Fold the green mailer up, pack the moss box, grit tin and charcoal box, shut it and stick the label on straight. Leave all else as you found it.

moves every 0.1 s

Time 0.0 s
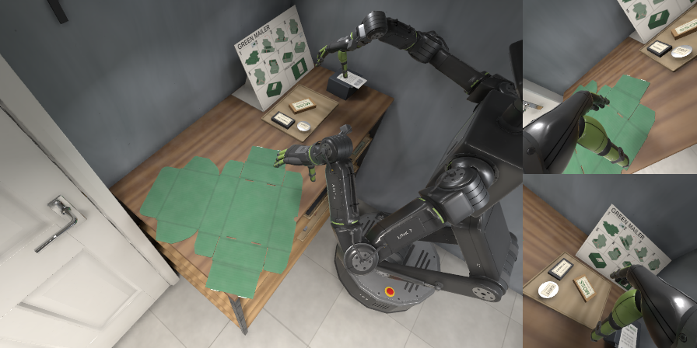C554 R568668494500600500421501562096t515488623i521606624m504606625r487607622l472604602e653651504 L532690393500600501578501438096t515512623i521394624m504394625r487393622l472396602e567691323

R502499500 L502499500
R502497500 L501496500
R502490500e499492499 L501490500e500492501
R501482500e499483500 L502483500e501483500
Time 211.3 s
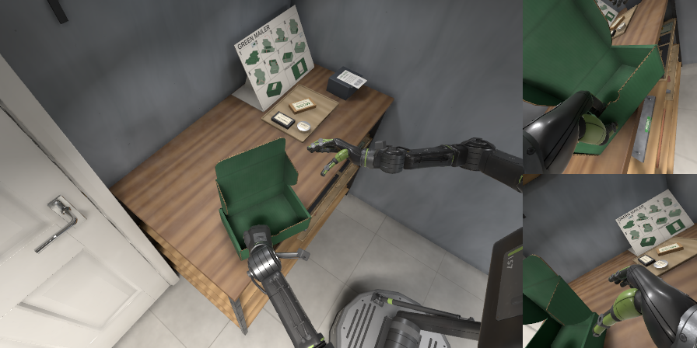C554 R547686400413542473466490593083t515498624i521594627m504597625r488597622l472598605e672680400 L505716340499600508511508401000t519457622i521444626m504449624r488454620l472449609e543669247

R490490508512491489500i500494498m500488500r500489500 L504503495
R491489506512490489500i500493499m500488500r500489500l501490503 L504499495498500499500
R493488505512490490500t500503498i500489500m500488500r500489500l501487503 L504496496498497499500
R493488505512490490500t500510499i500488500m500489500r500489500l500489502 L502494498499494500500
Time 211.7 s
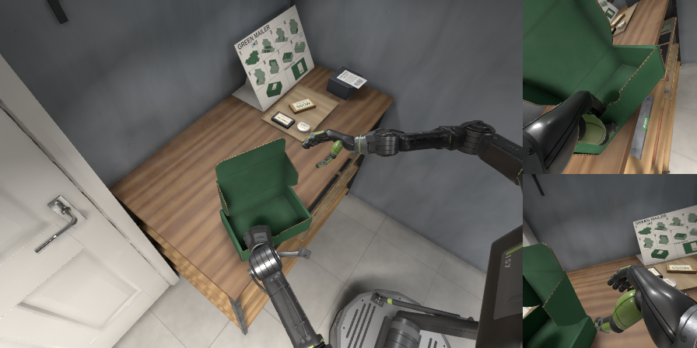C554 R543683403426560470450481585062t515506624i521583626m504582625r488584622l473586609e667668407 L506715340500600505514505401000t519457622i521444626m504449624r488454620l472449609e542669245

R492489506512490489500t500512500i500495500m500495500r500495500l500493501 L500495502499490500500
R491489506513490489500t500505500i500496500m500496500r500495500l500495500 L499498504498487500500
R491490506513490489500t500504500e483472507 L499499506498486500500
R491490505512490489500m500499500 L499499507499486500500
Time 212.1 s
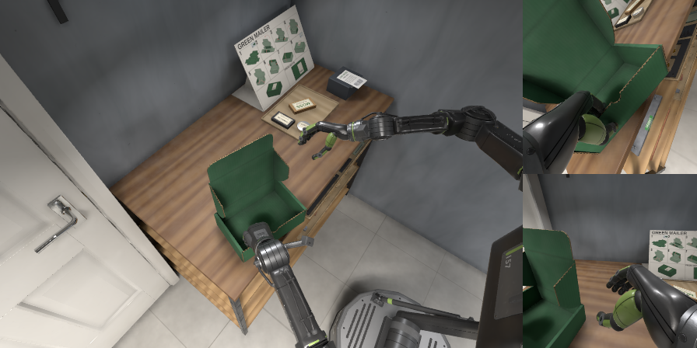C554 R540680406441576473435475572048t515515624i521577625m504577625r488578622l473579609e661656411 L505714342499600503532503405000t519457622i522445626m504449624r488453621l472449609e542668246

R491490505512490490500t500513498i500493499m500496499 L499499508500485500500
R491490504512490490500t500504500i500497500m500499500 L498498509500485501500
R491490505512491489500t500498500i500501500m500501500 L498499509499485501500
R492490504512491490500t500494501 L498499510500486501500
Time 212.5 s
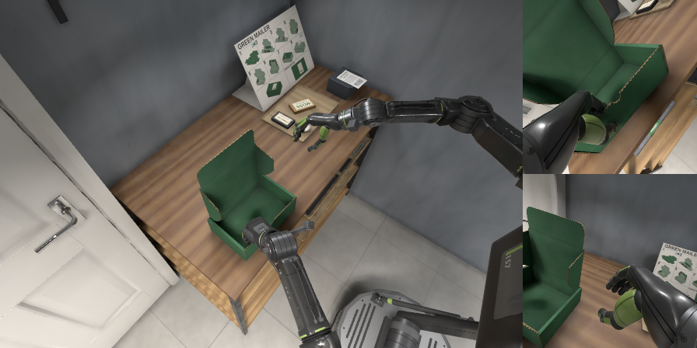C554 R536677409458588480421475557042t515519624i521575625m504576625r488577622l473579609e653647411 L504714346498600502553503415000t519457622i522445626m504449624r488453621l472449609e543669251

R495494502508494494500 L498500511500486501500
L498500511500486501500
L499501508500489500500
L500503504499493500500
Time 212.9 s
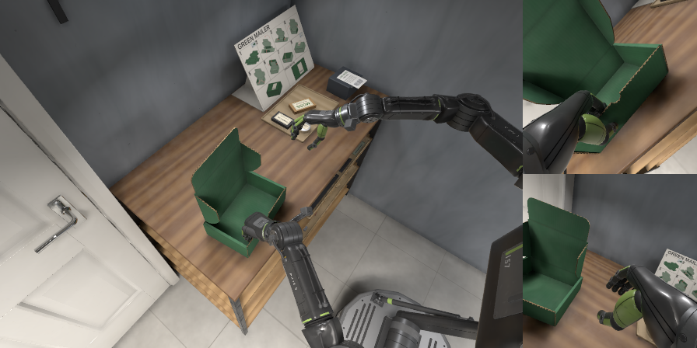C554 R535676410462591483418476552045t515517624i521576625m504577625r488577622l473579609e650645411 L503715351498600502567503426000t519457622i522445626m504449624r488453621l472449609e544669257

hold
hold
hold
Lm501509495r501505498
hold
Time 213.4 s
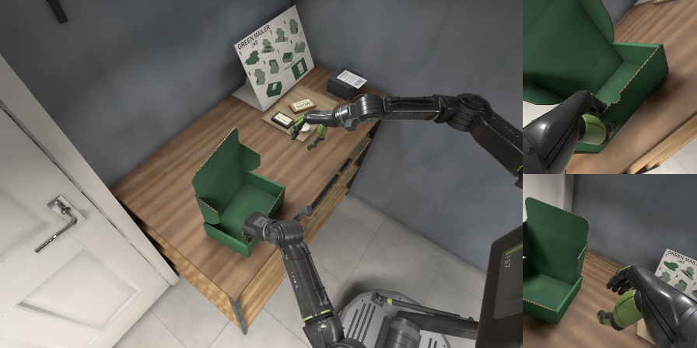C554 R535676410462591483419476553045t515517624i521576625m504577625r488577622l473579609e650645411 L503715351497600501568503427000t519457622i522445626m505449624r488453621l472449609e545670258

R502498498 L501500499
Lm500509494r501502498
R501498498
Lr501504498
hold
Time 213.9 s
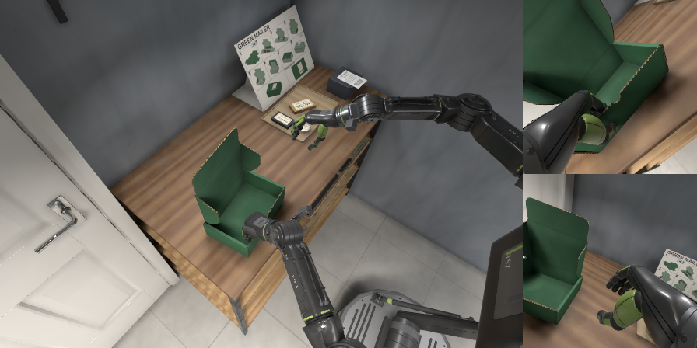C554 R535676410462591483419476553045t515517624i521576625m504577625r488577622l473579609e650645411 L503715351497600501568503427000t519457622i522445626m505449624r488453621l472449609e545670258

Lt501473486i498519491m499507496r500503498
Lt500490496i499507498m500502499r500501499
L501500499t500501500i500499500m501499500r500498500l500499500
Lt500503500i501497500m501497500r500496500l500496500
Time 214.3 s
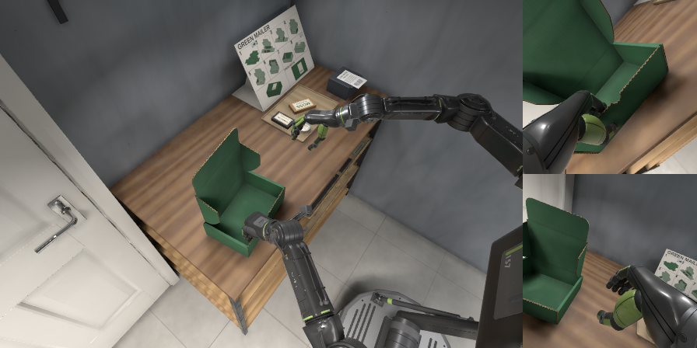C554 R535676410462591483419476553045t515517624i521576625m504577625r488577622l473579609e650645411 L503715351498600501568503427000t519459623i521443627m506447624r488452621l472449609e545670258

Lt500504500i500495500m501495500r500495500l500494500
Lt498518501i500480500m500482501r500482501l500482500
Lt497523501i499479498m499479501r500478501l500477501
Li500487499m499483501l500483501
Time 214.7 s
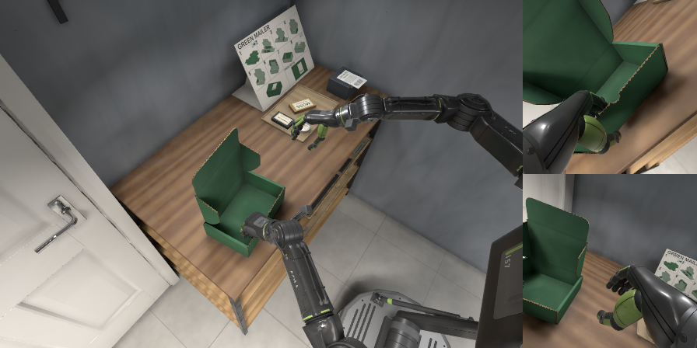C554 R535676410462591483419476553045t515517624i521576625m504577625r488577622l473579609e650645411 L503716351498600501568502427037t516478624i521424625m505428625r488432621l472427610e545670258

Lm499492500r500488500l501489499
Lr500493500
Lt499501501i500501500m499499500
Ll500499500
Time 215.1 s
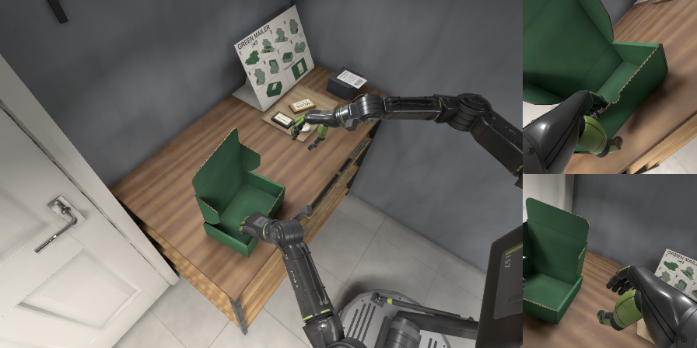C554 R535676410462591483419476553045t515517624i521576625m504577625r488577622l473579609e650645411 L503716351498600501568502427046t515484624i521423626m504423625r488423621l473421609e545670258

hold
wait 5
L501497499
L501485498
L501473497e494487497
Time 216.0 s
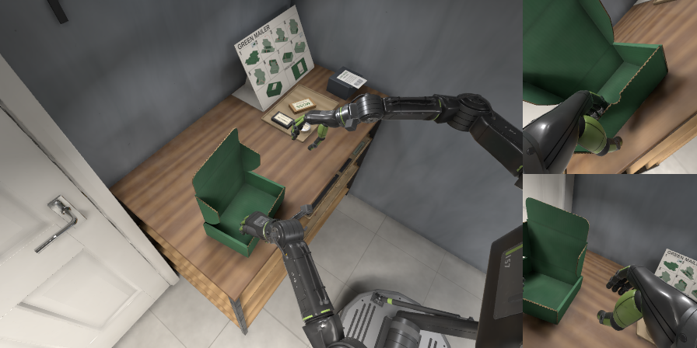C554 R535676410462591483419476553045t515517624i521576625m504577625r488577622l473579609e650645411 L503713351498600501568502427046t515484625i521423626m504423625r488423621l473420609e545669258

L502467492
L503467486
L504468478
L506469469
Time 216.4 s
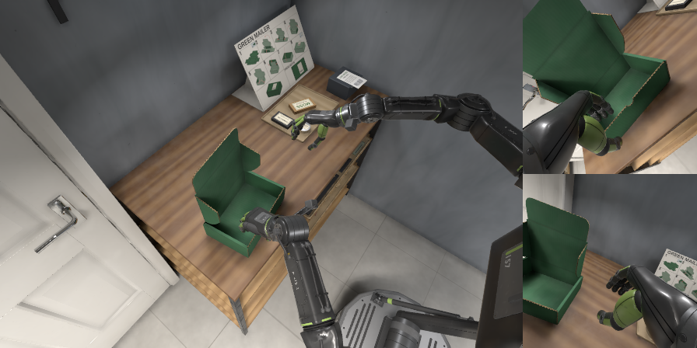C554 R535676410462591482419476553045t515517624i521576625m504577625r488577622l473579609e650645411 L504700345497600501568503427046t515484625i521423626m504423625r488423621l473420609e541664252

L507469464501500499500
R500499495 L509472463t500506500i500494500m500494500r500494500l500494500
R496499478502500501500 L519485471500498499500t500517500i500482500m500482500r500482500l500484497
R492499459505500502500 L530499482499496499500t500518500i500482500m500482500r500482500l500484497
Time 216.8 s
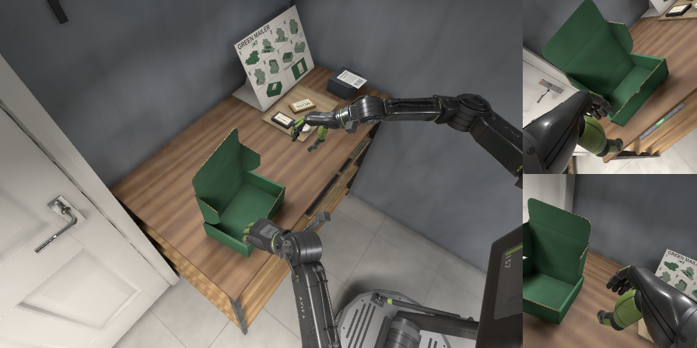C554 R535676406461591483419475552045t515517624i521576625m504577625r488577622l473579609e650645410 L509689331497600502569504428060t515490625i521415626m504415625r488415622l472413609e539662238

R491499450506500503500 L535505487499495499500
R491499450506500503500 L533505488499495499500e502504491
R491499450505500503500e476506490 L520503492
R491499453505500503500e475505489 L507500497
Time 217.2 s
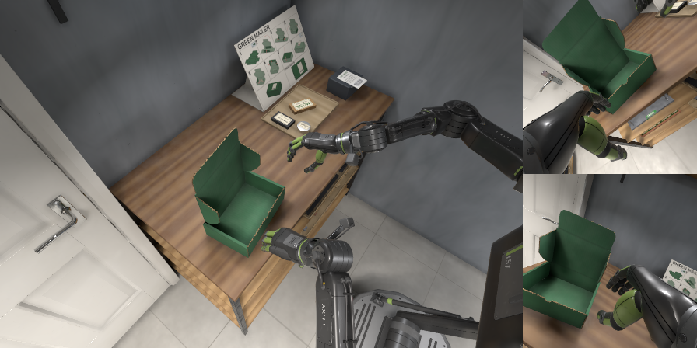C554 R530676385457590491420467550045t515517624i521576625m504577625r488577622l473579609e641648407 L521691326497600501574503432084t515503625i521404626m504404625r488404622l472403606e540664234

R495499471503500502500
R499499490
hold
hold
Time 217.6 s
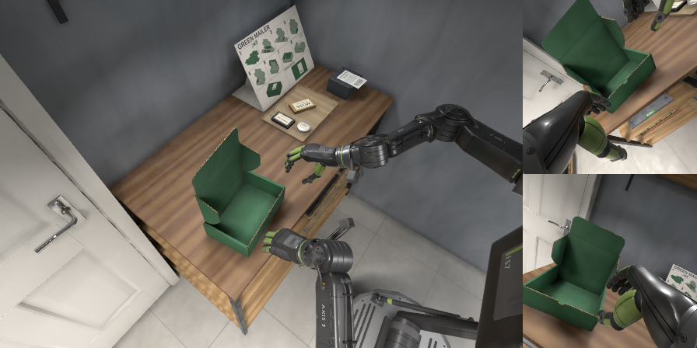C554 R529676377456589494420464549045t515517624i521576625m504577625r488577622l473579609e637649405 L521691326498600501574502432084t515503625i521404626m504404625r488403621l472403606e540664234

hold
hold
R501499500 L501499500
hold
